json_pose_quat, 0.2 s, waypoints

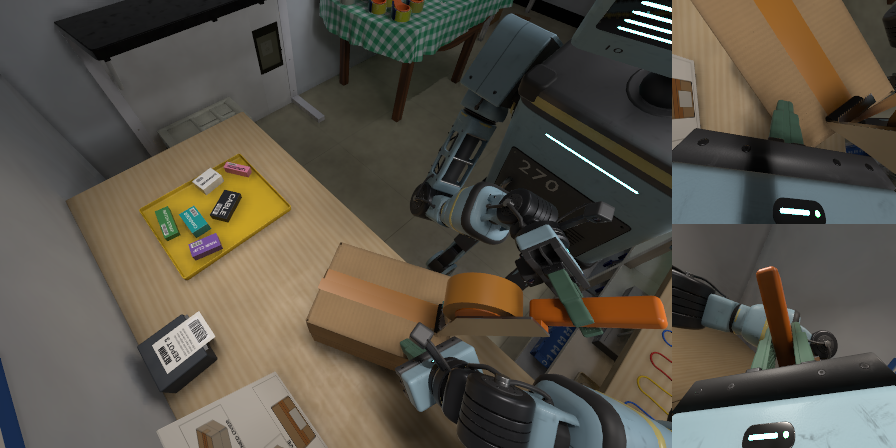R 411 145 397, 65 71 27, 42 -63 65, 22. L 560 39 209, -11 -52 -85, -98 19 0, 0. Base. Camera 720 34 782, -31 -42 -85, -81 59 0
{"right": {"position": [0.411, 0.145, 0.397], "rotation": [0.035, -0.429, -0.426, -0.796], "gripper": 0.022}, "left": {"position": [0.560, 0.039, 0.209], "rotation": [0.215, 0.610, -0.742, 0.175], "gripper": 0.000}, "base": [0.000, 0.000, 0.000]}

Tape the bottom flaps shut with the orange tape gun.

{"right": {"position": [0.384, 0.186, 0.380], "rotation": [0.000, -0.404, -0.468, -0.786], "gripper": 0.000}, "left": {"position": [0.560, 0.039, 0.202], "rotation": [0.213, 0.612, -0.742, 0.171]}}
